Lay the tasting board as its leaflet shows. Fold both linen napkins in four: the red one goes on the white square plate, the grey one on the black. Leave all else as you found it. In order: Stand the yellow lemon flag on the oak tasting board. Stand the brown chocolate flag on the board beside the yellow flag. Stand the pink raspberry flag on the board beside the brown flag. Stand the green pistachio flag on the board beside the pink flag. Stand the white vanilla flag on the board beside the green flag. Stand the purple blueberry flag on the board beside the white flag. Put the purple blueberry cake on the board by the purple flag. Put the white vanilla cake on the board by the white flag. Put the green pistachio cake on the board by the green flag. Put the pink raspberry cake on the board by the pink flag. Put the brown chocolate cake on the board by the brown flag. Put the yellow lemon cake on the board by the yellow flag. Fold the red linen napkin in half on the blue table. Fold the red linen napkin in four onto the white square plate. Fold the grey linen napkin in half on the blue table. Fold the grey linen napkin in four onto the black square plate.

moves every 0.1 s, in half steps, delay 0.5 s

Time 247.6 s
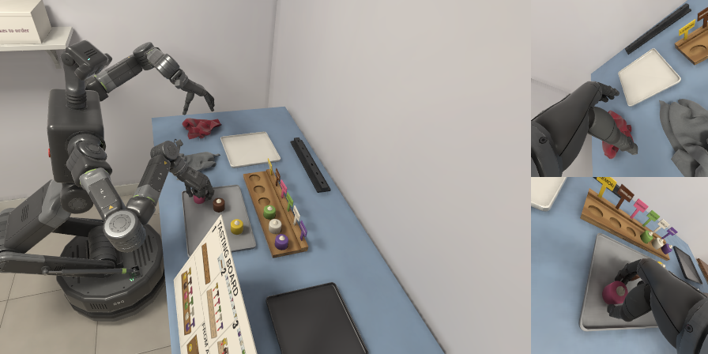C541 R452731482500600500600500490048t515516625i524578626m506578625r490541566l479539559e412697408 L442689566500600500408500460096t515512623i521394624m504394625r487393622l472396602e379658622

Ri500497500m500499500r500500497
Rt501504499r500500497l501500497
Rt501505499i500496499m500497499r500500497
Rl500501498
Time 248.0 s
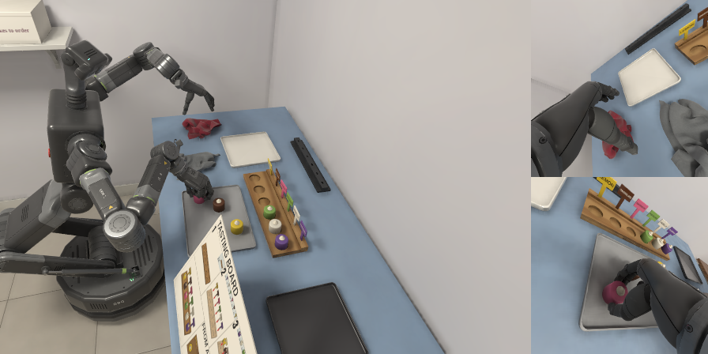C541 R452731482500600500600500490039t515519624i524574625m506573625r490540566l479539560e412697408 L442689566500600500408500460096t515512623i521394624m504394625r487393622l472396602e379658622

Rm500498500r499501498
hold
R498494500
R498484500
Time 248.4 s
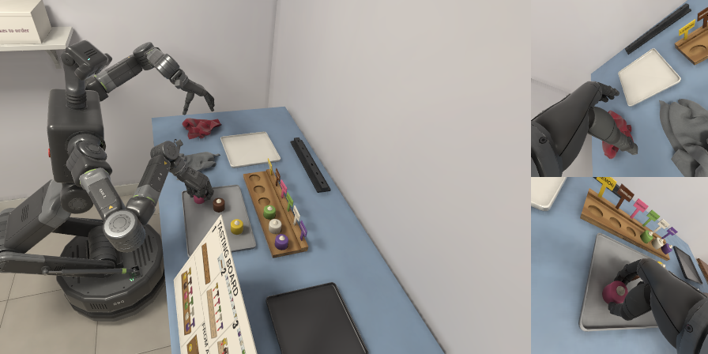C541 R452731481500600500600500490038t515520624i524573626m506573625r490540563l479539557e412697408 L442689566500600500408500460096t515512623i521394624m504394625r487393622l472396602e379658622

R498474502
R498464502
R498456502
R498452500
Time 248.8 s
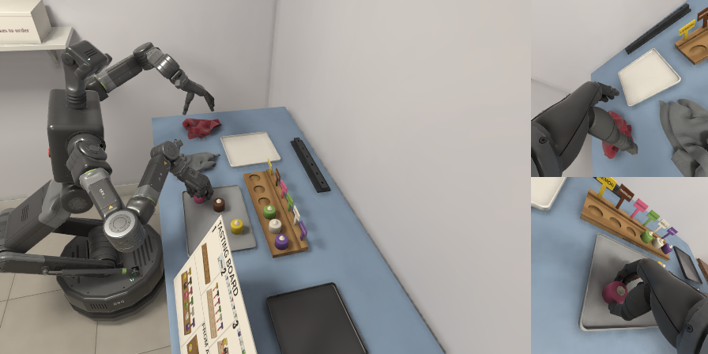C541 R452731481500600500600500490036t515521624i524572625m506572625r490541561l479540555e412697408 L442689566500600500408500460096t515512623i521394624m504394625r487393622l472396602e379658622

R496454501
R496460501
R496468502
R498480502
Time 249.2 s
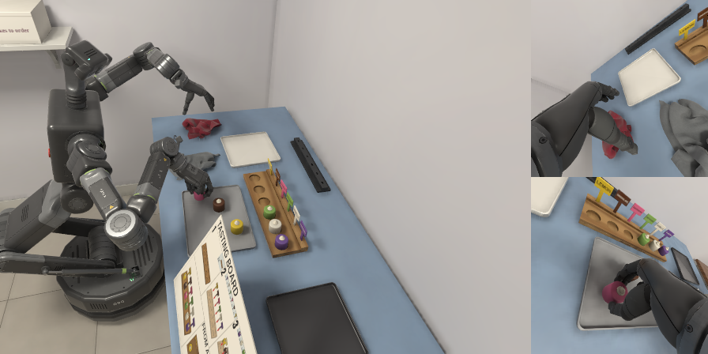C541 R453726481500600500600500490036t515521624i524572625m506572625r490541561l479540555e413697409 L442689566500600500408500460096t515512623i521394624m504394625r487393622l472396602e379658622

hold
R498496500
hold
hold
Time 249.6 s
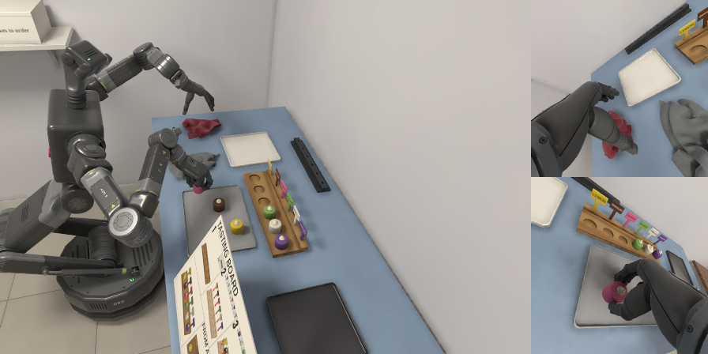C541 R452717482500600500600500490036t515521624i524572625m506572625r490541561l479540555e416696411 L442689566500600500408500460096t515512623i521394624m504394625r487393622l472396602e379658622

hold
hold
R498498502
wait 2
R498498500
hold
R510498501500502500500
R530496500500506500500e509500507
R553496501500510500500
R567496501500514498500
R579496502500516498500
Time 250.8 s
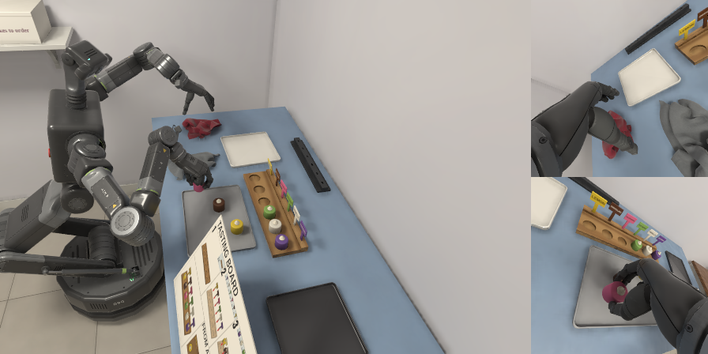C541 R453716482500600500600500490035t515522624i524572625m506572625r490541561l479540555e417696412 L442689566500600500408500460096t515512623i521394624m504394625r487393622l472396602e379658622

R585494501500518498500
R591494500500518498500
R595496500500520498500
R595494500500520498500
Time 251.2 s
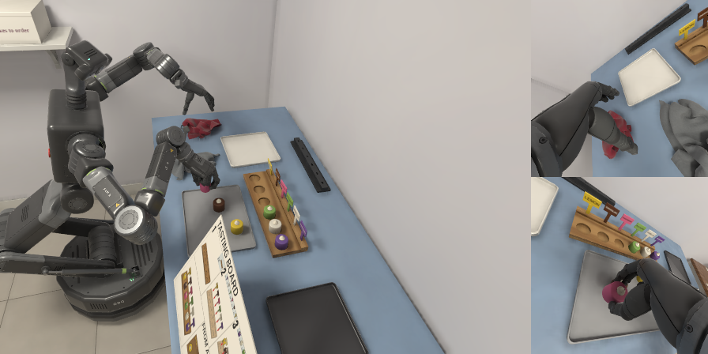C541 R461716482499600500599501485035t515522624i524572625m506572625r490541561l479540555e419696413 L442689566500600500408500460096t515512623i521394624m504394625r487393622l472396602e379658622

R593494502500520498500
R589494501500518498500e533492550
R583496501500516498500
R573494501500516498500
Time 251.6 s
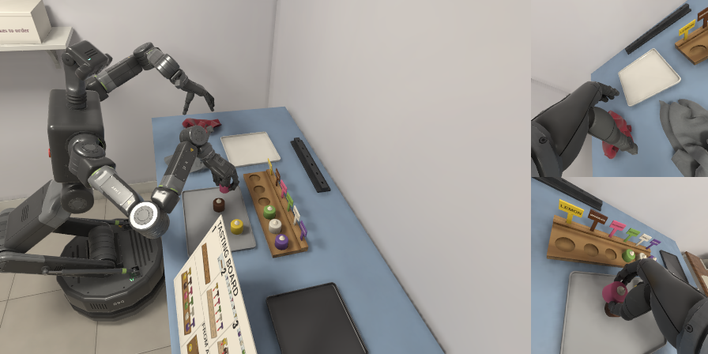C541 R479715482500600500596500473035t515522624i524572625m506572625r490541561l479540555e426699421 L442689566500600500408500460096t515512623i521394624m504394625r487393622l472396602e379658622

R563496500500514498500
R546502500499510496500
R526514501
R512524500
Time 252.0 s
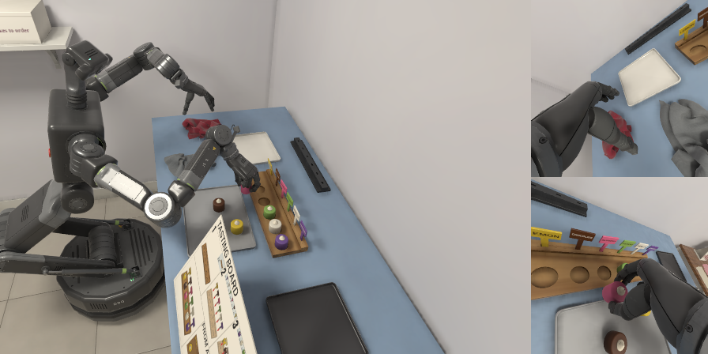C541 R499715482499600500592501460035t515522624i524572625m506572625r490541561l479540555e433700432 L442689566500600500408500460096t515512623i521394624m504394625r487393622l472396602e379658622

R508532501
R510534501
R510532503
R506522501
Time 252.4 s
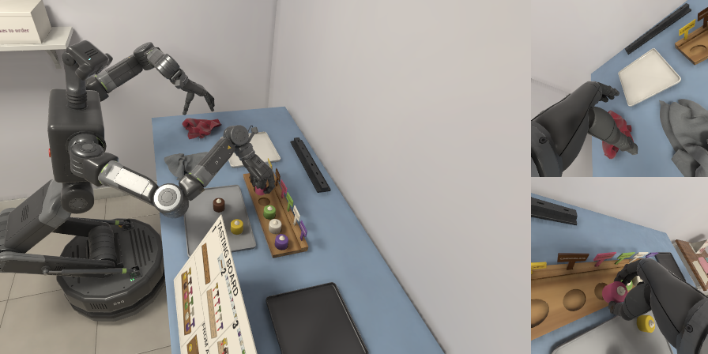C541 R511716482499600500588500452035t515522624i524572625m506572625r490541561l479540555e438698441 L442689566500600500408500460096t515512623i521394624m504394625r487393622l472396602e378658622

hold
hold
hold
hold
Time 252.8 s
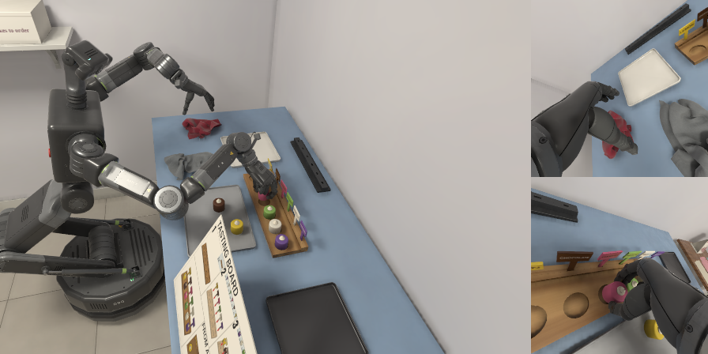C541 R513723481500600500588500452035t515522624i524572625m506572625r490541561l479540555e437701441 L442689566500600500408500460096t515512623i521394624m504394625r487393622l472396602e378658622

hold
R498500500
R498502500
R496504499
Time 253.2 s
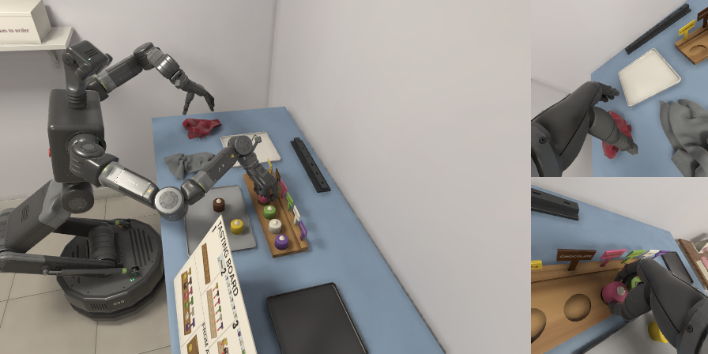C541 R514725481500600500588500452035t515522624i524572625m506572625r490541561l479540555e437702441 L442689566500600500408500460096t515512623i521394624m504394625r487393622l472396602e378658622

R496504501
R498504500
R498504502
R498504500
R496502501
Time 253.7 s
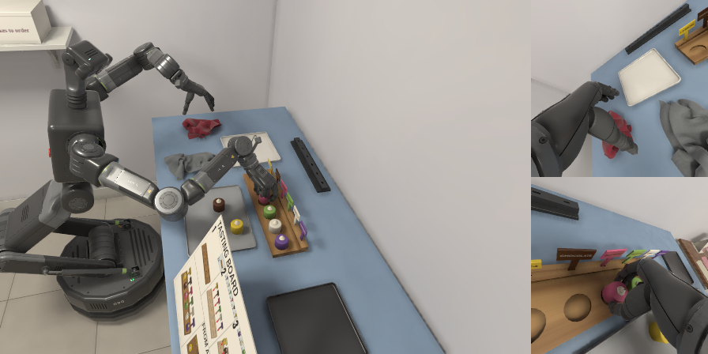C541 R514726481500600500588500452035t515522624i524572625m506572625r490541561l479540555e437703441 L442689566500600500408500460096t515512623i521394624m504394625r487393622l472396602e378658622

Rt499503500m500498499
hold
R498496502
hold
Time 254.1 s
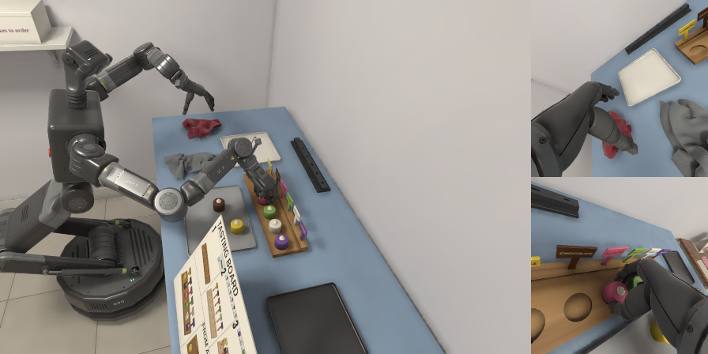C541 R514728481500600500588500452035t515522624i524572625m506572625r490541561l479540555e437703441 L442689566500600500408500460096t515512623i521394624m504394625r487393622l472396602e378658622

hold
Rt500501500i500499500m500499500
Rt500499500i500501500m500501500
Rt500499500i500502500m500502500
